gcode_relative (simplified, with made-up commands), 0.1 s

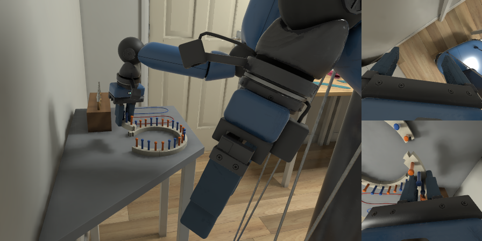R 486 -323 80, 12 -12 -99, 91 40 6, 22. L 386 230 214, 34 0 -94, -60 -78 -21, 94. Base. Camera 482 446 397, -21 -90 -38, -98 21 6

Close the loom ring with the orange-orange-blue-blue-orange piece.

T1 G91 G1 X-4.6 Y0.5 Z-5.4 A0.2 B1.2 C-6.0 S0.3
